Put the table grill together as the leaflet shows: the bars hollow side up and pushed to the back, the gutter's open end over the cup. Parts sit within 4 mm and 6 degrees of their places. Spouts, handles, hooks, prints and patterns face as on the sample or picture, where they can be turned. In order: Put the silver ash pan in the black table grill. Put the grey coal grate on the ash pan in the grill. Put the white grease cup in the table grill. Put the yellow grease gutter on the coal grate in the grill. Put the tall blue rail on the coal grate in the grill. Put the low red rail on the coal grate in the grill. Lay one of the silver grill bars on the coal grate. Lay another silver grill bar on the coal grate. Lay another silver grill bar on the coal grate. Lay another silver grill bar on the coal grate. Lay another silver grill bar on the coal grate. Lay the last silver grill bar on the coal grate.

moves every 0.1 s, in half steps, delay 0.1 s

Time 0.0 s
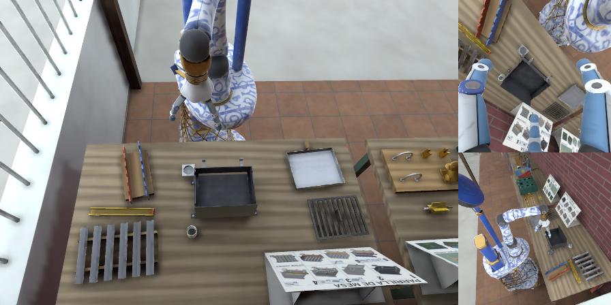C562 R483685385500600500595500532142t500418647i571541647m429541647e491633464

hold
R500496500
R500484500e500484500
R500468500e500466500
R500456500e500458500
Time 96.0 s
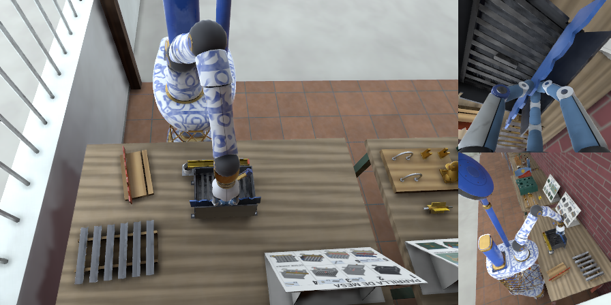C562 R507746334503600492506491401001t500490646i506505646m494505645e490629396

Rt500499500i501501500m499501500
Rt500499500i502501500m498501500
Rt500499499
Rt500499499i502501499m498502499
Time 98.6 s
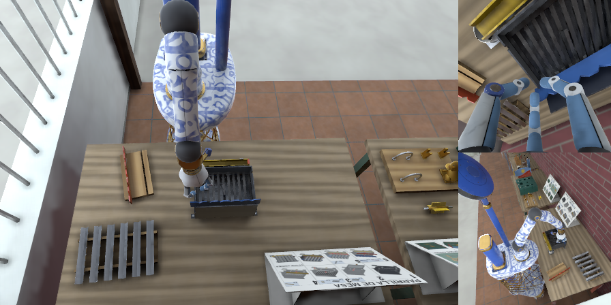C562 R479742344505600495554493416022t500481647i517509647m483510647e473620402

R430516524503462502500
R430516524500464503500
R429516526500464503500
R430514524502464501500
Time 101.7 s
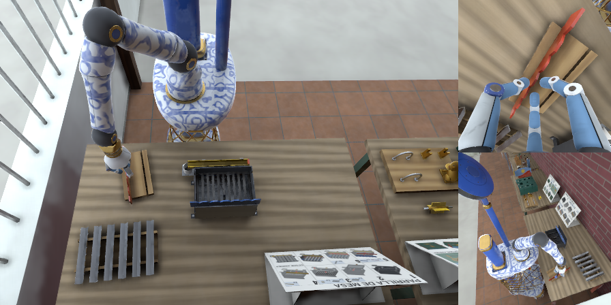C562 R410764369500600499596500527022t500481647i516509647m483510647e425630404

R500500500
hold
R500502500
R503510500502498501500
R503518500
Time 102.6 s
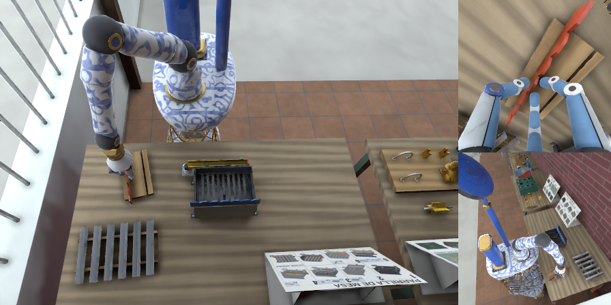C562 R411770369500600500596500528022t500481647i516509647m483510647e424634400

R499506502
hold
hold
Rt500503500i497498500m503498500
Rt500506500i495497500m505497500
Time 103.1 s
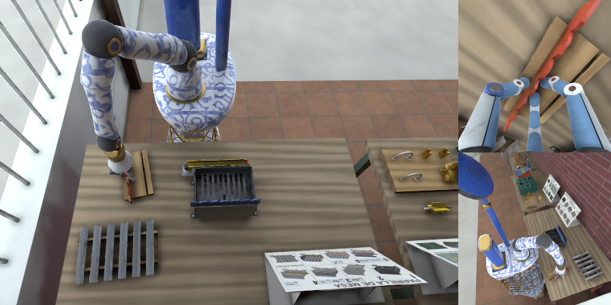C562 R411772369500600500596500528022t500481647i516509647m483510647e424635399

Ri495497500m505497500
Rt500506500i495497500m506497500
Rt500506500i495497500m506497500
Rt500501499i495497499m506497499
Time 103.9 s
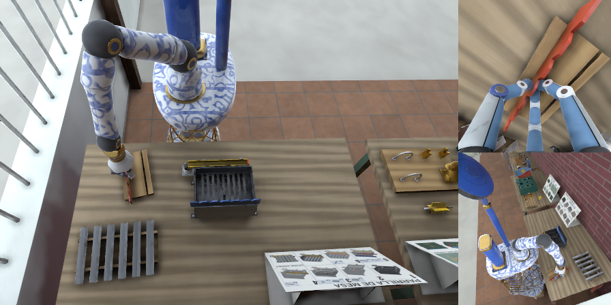C562 R411772370499600500596500528005t500487647i508505648m492506647e424635399

Rt500526484i474483477m528483477
Rm526483478
Ri476483479
hold
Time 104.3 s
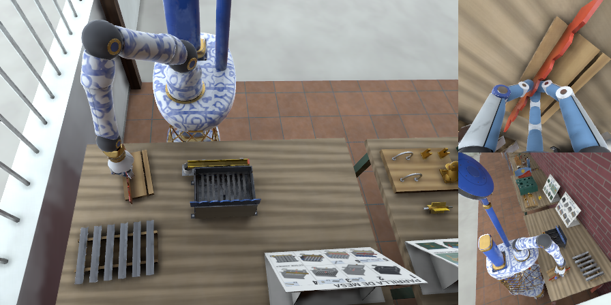C562 R411772369499600500596501528000t500490647i505504646m494504646e424635399

Rm524483479
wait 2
R501486498
R501470498
R502446501501496498500i477482478e519464530
R502422501501490498500e527452544
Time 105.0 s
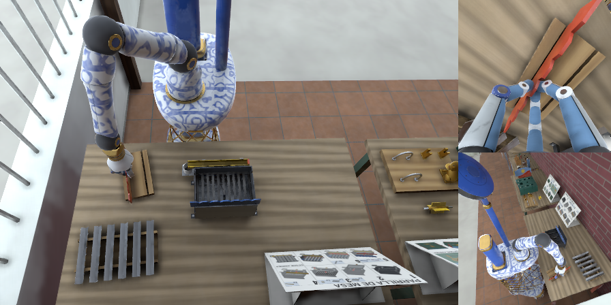C562 R411768369500600500596500528000t500490647i505505646m494504646e424633401

R517410498500480500500e534446554
R535410497500472500500i475484478m526484478
R560430498500466500500
R581450497500464500500
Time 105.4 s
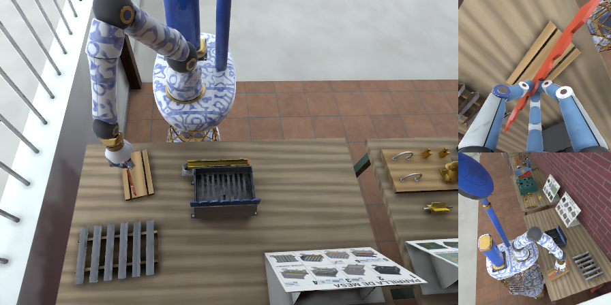C562 R416749369499600500590501543000t500490647i505504646m495505646e432622411

R593466494500462500500
R596474494500462500500
R601480495500462497500
R603482494500462497500
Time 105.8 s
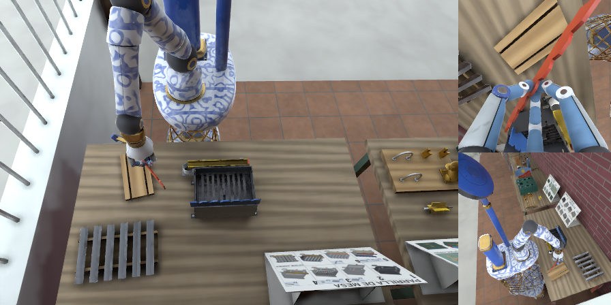C562 R437743368499600500574501567000t500490647i505505646m495505646e443616416

R603484494501462498500
R603486494500462500500
R603486494498464499500
R603486494500464497500
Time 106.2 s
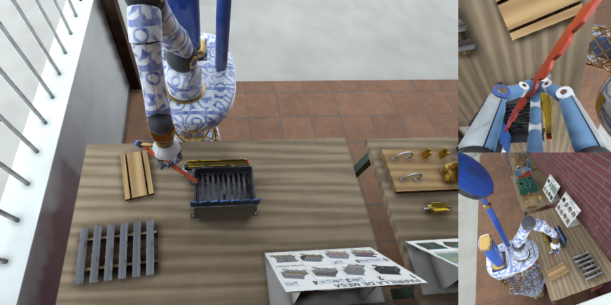C562 R459740367498600499552501586000t500490647i505505646m495505646e451614417

R603486494500462497500
R603488494500462497500
R601492495501462498500
R598496495501464498500
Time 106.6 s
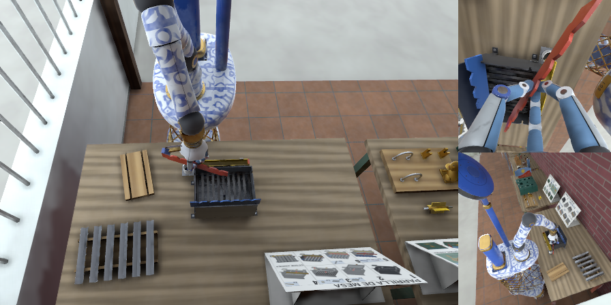C562 R482737366499600499525501597000t500490647i505505646m495505646e457614415

R591502494500466497500
R581510497500468497500
R562520498498474499500
R542526498498482499500
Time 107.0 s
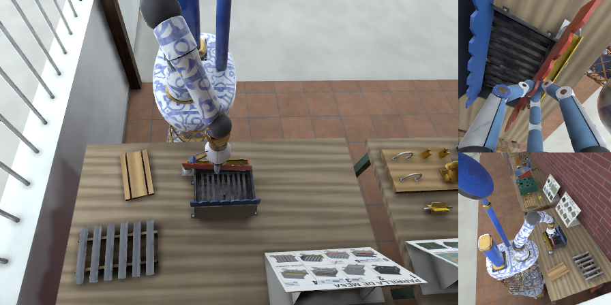C562 R501739365500600500500500600000t500490647i505505646m495505646e462617407

R521522499498490499500
R506516499
R502508501
R499502502
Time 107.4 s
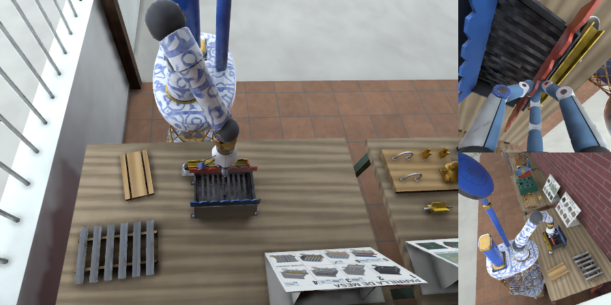C562 R505744364500600499494501600000t500490647i505505646m495505646e465620401

R499500502500498500500
hold
hold
hold
R502508501497500500500
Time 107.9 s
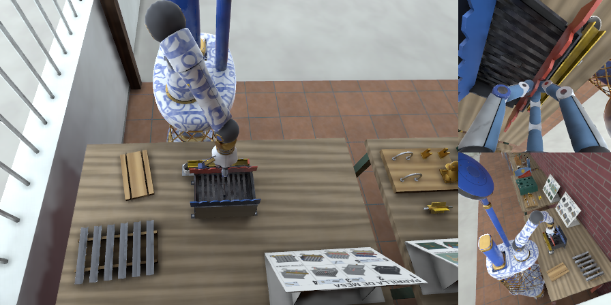C562 R505744364500600499493501600000t500490647i505505646m495505646e465621401

R502520504494500501500
R502528504
R502530501497500500500
R502524501
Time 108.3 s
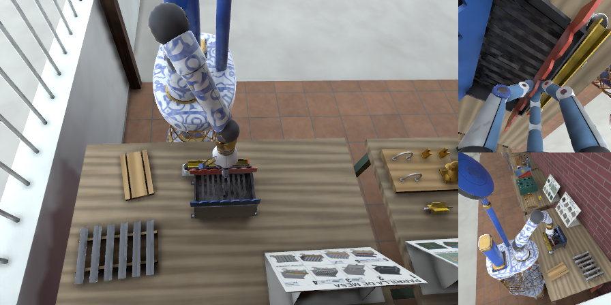C562 R505748365500600497493503600000t500490647i505505646m495505646e467622399

R499514502
R499506502
hold
R500498500
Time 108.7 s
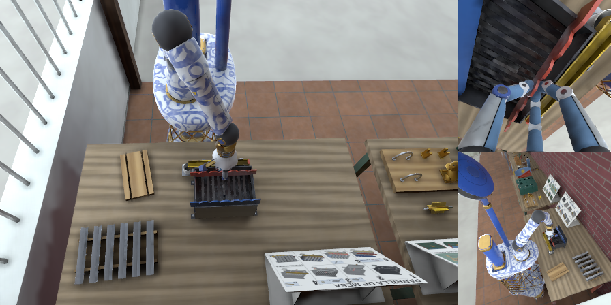C562 R505752365500600496493504600000t500490647i505505646m495505646e469624397

hold
R500500500t500518489i480487484m520487484
Rt500506497i493495496m507495496
Rt500499500i501500500m499500500
Rt500499500i501500500m499501500
Rt500499499i501501499m499501499
Rt500499499i502501499m498501499
Rt500496500i505502500m495502500
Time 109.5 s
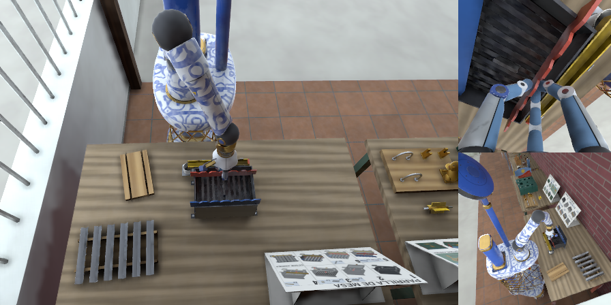C562 R505752365500600496493504600005t500487647i507506646m493506646e469624397

Rt500495500i506502501m495502501
Rt500497500m496501501
Rt500500499m497500501
Rt500501500
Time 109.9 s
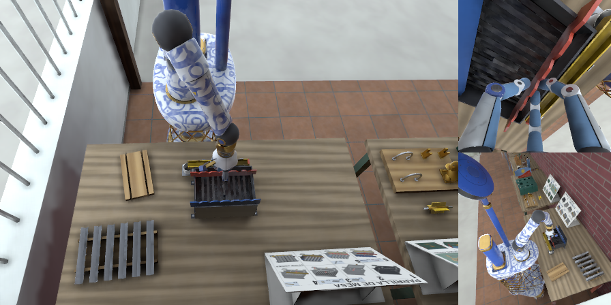C562 R505752365500600496493504600015t500483646i513508647m487508646e469624397

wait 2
R500486500t500499500i502500500m499501500
R500468500
R498446499498502499500i501500500
R494434495497506500500
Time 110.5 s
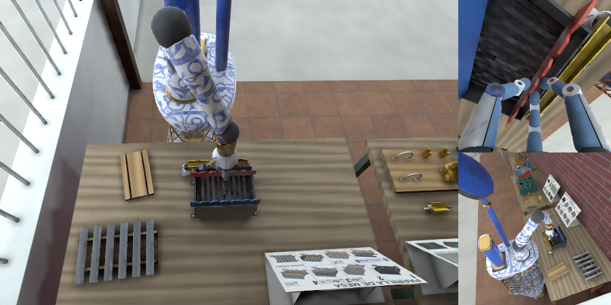C562 R505749365500600496493504600017t500483647i514508647m486508647e468622399

R475444473492518501500
R458462450484530501500
R448476439484536501500
R448484439483534502500
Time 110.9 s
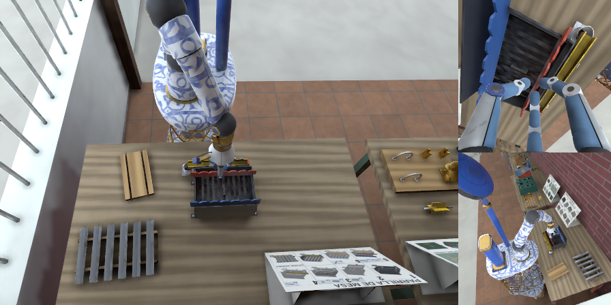C562 R500737359499599489506511599018t500483647i515508647m486509647e465616408

R450490438482534504500
R448492437482534506500
R448492437484534508500
R448494437484536508500
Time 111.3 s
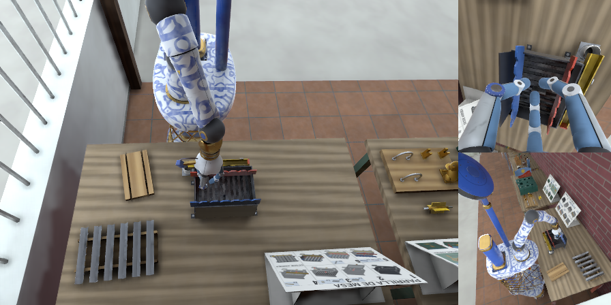C562 R489735345492597478531523592018t500483647i515508647m486509647e465616408

R448494437483536509500
R449494435483534509500
R449496435484534511500
R448498434485536513500
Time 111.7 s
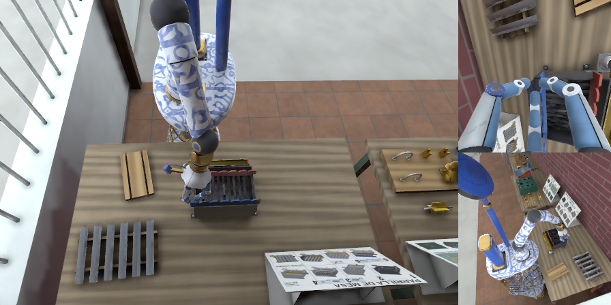C562 R477733331480593470552536578018t500483647i515508647m486509647e468619404

R451502436486536515500
R453508440486534515500
R454516442486534515500
R457522444488534516500
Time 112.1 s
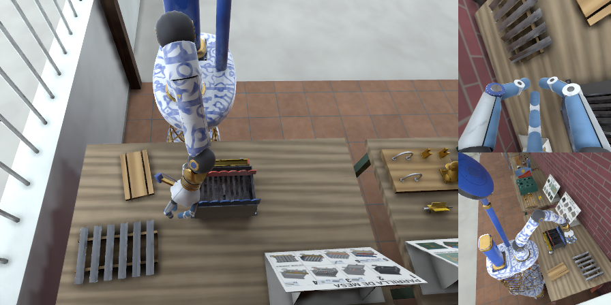C562 R465733317463588469567548557018t500483647i515508647m486509647e472625395

R462534448491534515500
R464546452492534517500
R468564457491534518500
R474580465491534518500
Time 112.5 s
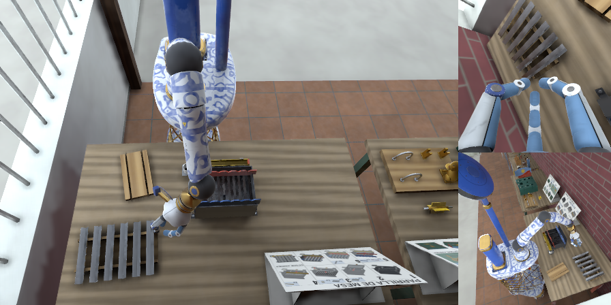C562 R456740306447581475573559535018t500483647i515508647m486509647e477638383

R484592475493530515500
R491594485496524512500
R498584496497518510500
R500566500498512509500
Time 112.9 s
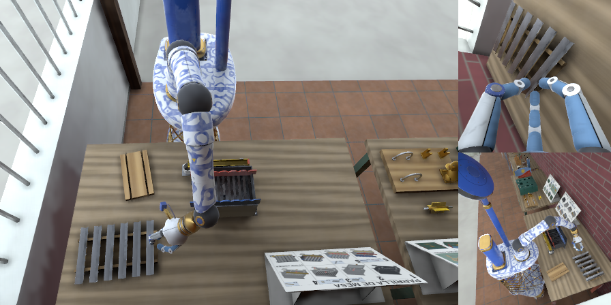C562 R451758300434573486572568515018t500483647i515508647m486509647e483661371

R502544501499506504500
R502524501499504502500
R500510500
hold
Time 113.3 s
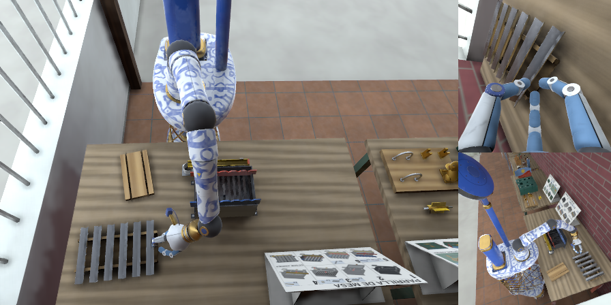C562 R451768300430570490570571510018t500483647i515508647m486509647e485672368

R500502500
hold
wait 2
R494504498
R486510495
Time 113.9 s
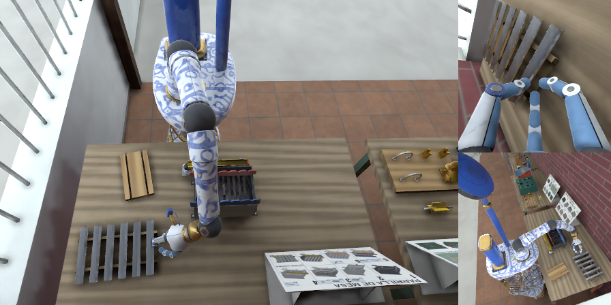C562 R451769300430570490570571510018t500483647i515508647m486509647e485673368

R481516492
R478518493
R481514495
R487510497
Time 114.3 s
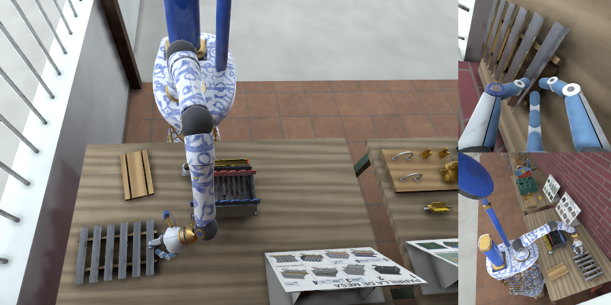C562 R447772298430570490570571510018t500483647i515508647m486509647e483676366

hold
hold
hold
Rt500505500i495497500m505497500
hold
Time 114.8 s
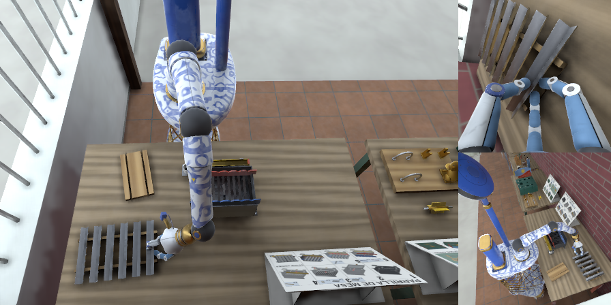C562 R445774298430570490570571510018t500483647i515508647m486509647e483677366

Rt500505500i495497500m505497500
Rt500505500i495497500m505497500
Rt500505500i495497500m505497500
Rt500499500i495497500m505497500
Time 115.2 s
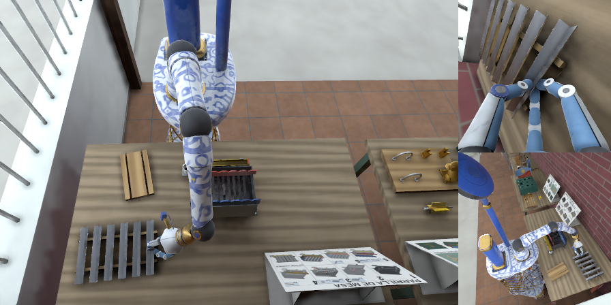C562 R445774298430570490570571510006t500488647i509505647m491505647e483677366

Rt500506497i493496496m507496496
Rt500515491i483490487m517490487
Rt500523486i474485477m525485477
Rt500523485i473485476m526485476
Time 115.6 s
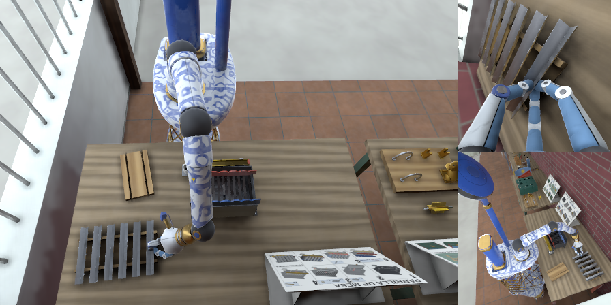C562 R445774298430570490570571510000t500490646i506503646m495503646e483677366

Rm526485477
hold
Rt500522486
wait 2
R502488501
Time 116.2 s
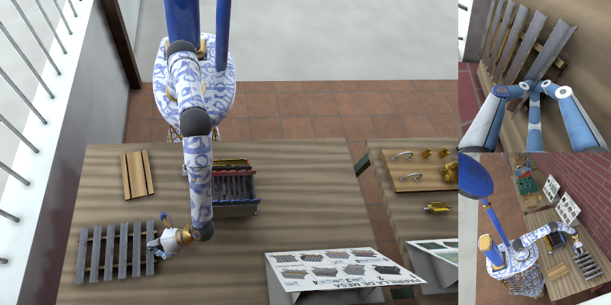C562 R445774298430570490570571510000t500491646i505503646m495503646e483677366

R502472501
R500446500
R500424500
R504406505500502500500
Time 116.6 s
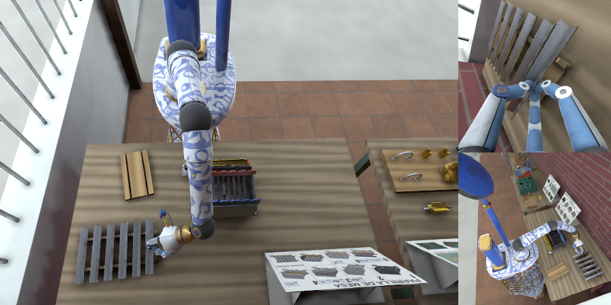C562 R446765298430570490570571510000t500491646i505503646m495503646e483672367

R510402513
R525412532497502500500
R541428555
R553446572496502502500
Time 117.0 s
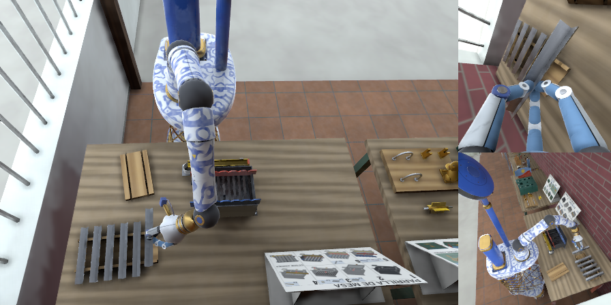C562 R450746303430571489570571508000t500491646i505503646m495503646e483656373

R558460578496504502500
R559472581
R562478584497504500500
R563484585496504502500
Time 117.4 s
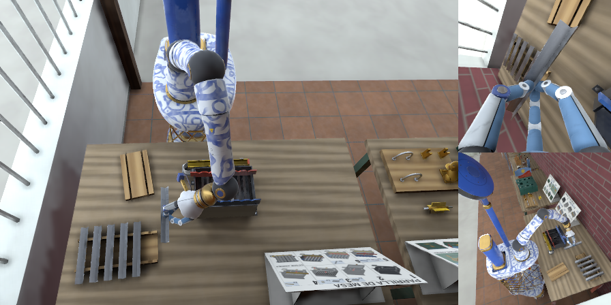C562 R462738320430570488570571505000t500491646i505503646m495503646e490641384

R565488586496504502500
R562492584496504502500
R560496582
R557504577499504502500
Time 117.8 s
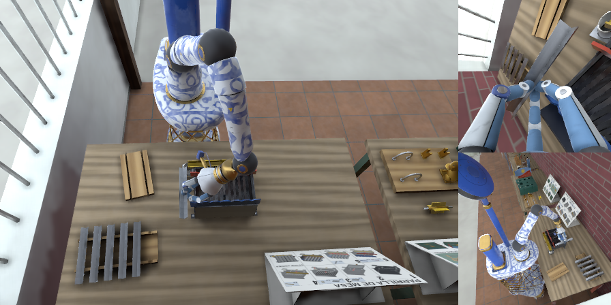C562 R476736339429569486569572501000t500491646i505503646m495503646e496633395

R551512568496504502500
R539522551
R526528535
R512526517
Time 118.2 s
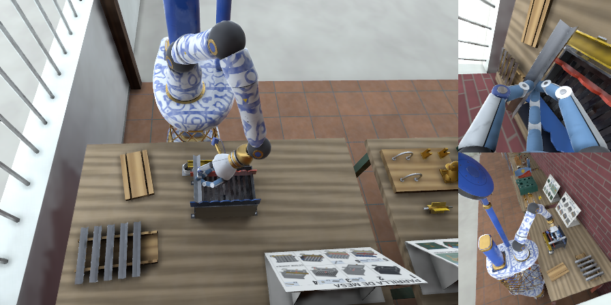C562 R486739352428568486569573498000t500491646i505503646m495503646e502632400

R504518505500502500500
R502510501
hold
hold
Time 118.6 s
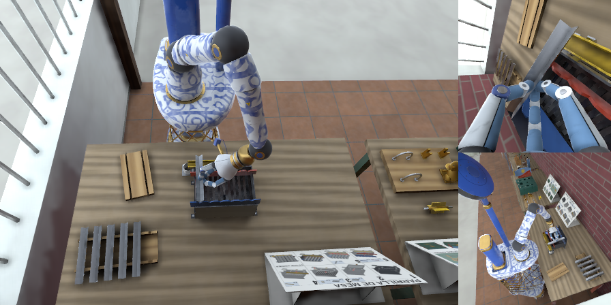C562 R487743353428568486568573498000t500491646i505503646m495503646e505634399

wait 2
R499506492
R498512483503502500500
R498518480
R499522484
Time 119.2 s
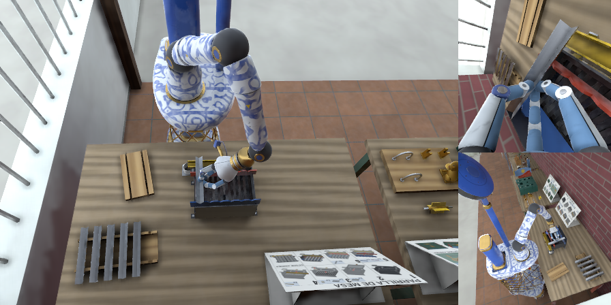C562 R487744351428568487569573498000t500491646i505503646m495503646e505636398

R502518491
R502512497
hold
hold
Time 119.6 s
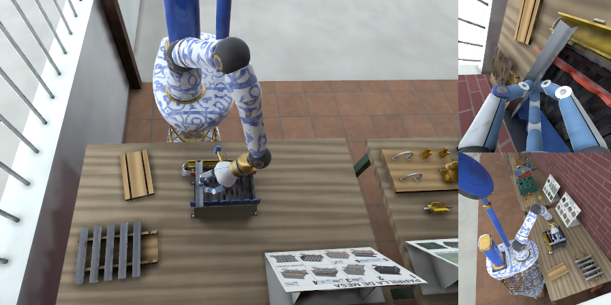C562 R487748349427568488568573498000t500491646i505503646m495503645e506639395

hold
R502504501t500517490i480488484m520488484
Rt500506497i493496495m507496495
Rt500499500i500501500m500501500
Ri501501500m499501500
Rt500499500i501501500m499501500
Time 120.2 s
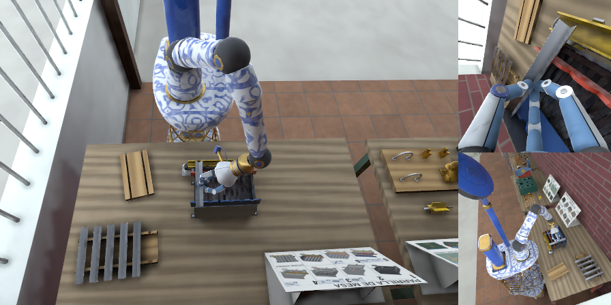C562 R487748349428568488568573498002t500488646i507504646m494503646e506639395

Rt500499499i501501499m499501499
Rt500497500i505503500m495503500
Rt500496499
Rt500496500i505503501m495503501
Rt500496501
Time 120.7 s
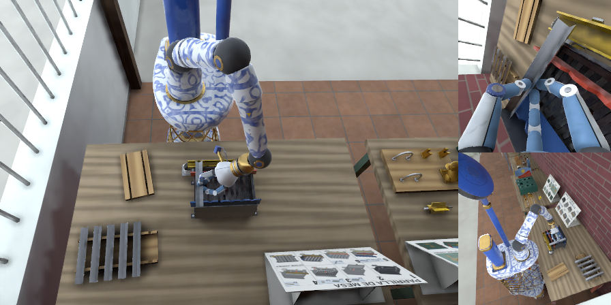C562 R487748349428568488569573498011t500484646i511506646m489506646e506640395

Rt500497501
Rt500497501
hold
Rt500498501
hold
hold
Rt500499501
hold
hold
Rt500499501
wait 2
R507492501t500498501i501501500m498501500
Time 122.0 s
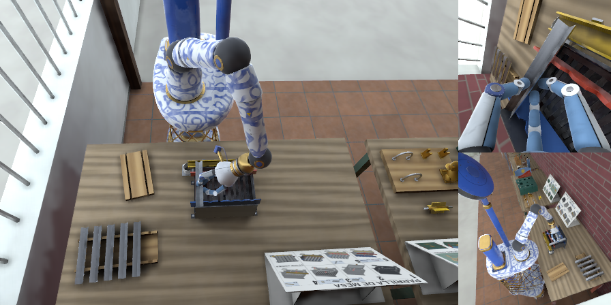C562 R487748349428568488568573498016t500482647i513508647m487507647e506640395

R516478502t500497501
R516450502t500500499m499501500
R507426498t500502499
R483426479501500498500
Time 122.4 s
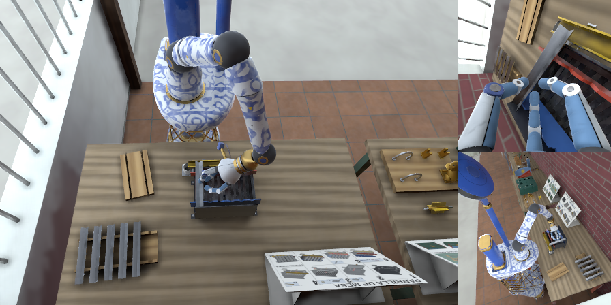C562 R490740349428568488569573498019t500481647i514508647m485508647e505637397

R459442458503498500500t500502500
R441476439504498501500
R430508427503498500500
R426528422503498500500
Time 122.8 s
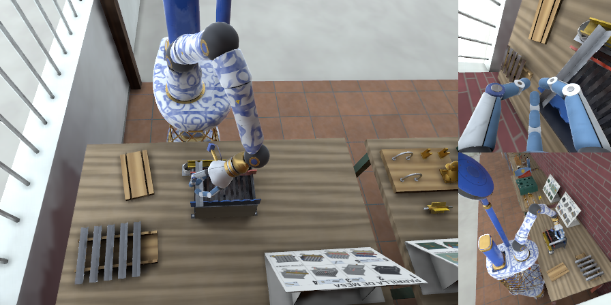C562 R480731339428569489569572500018t500483647i514508647m485508647e498631398

R426534422503496500500
R427538425503496500500
R427542428503496500500
R427546425503496500500
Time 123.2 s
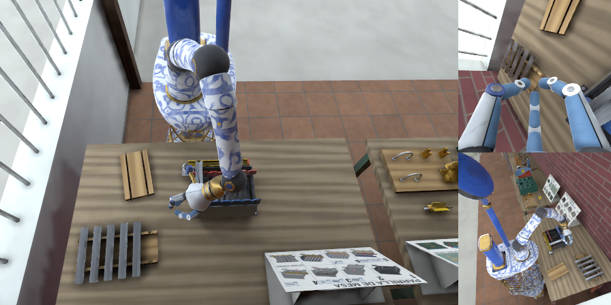C562 R464739323429569490569572503018t500483647i514508647m485509647e493639387

R430548427503496500500
R431554429503496500500
R436560432501496498500
R444566441501496498500
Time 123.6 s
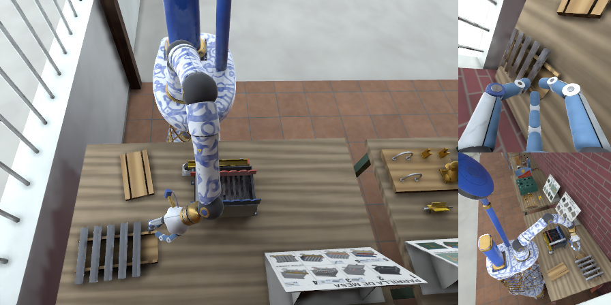C562 R448750307429570491569572507018t500483647i514508647m485509647e486652375

R453568453501496498500
R469564468
R485556483
R495540494
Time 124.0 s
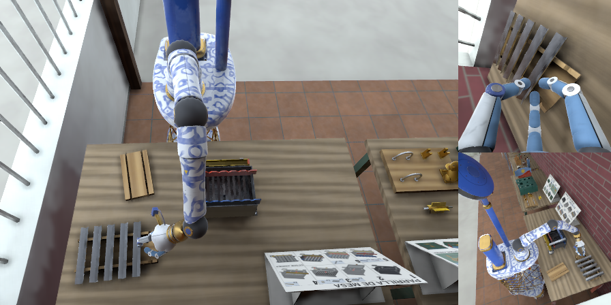C562 R440763298430570491570571509018t500483647i514508647m485509647e480668368

R500524497
R500512500
hold
hold
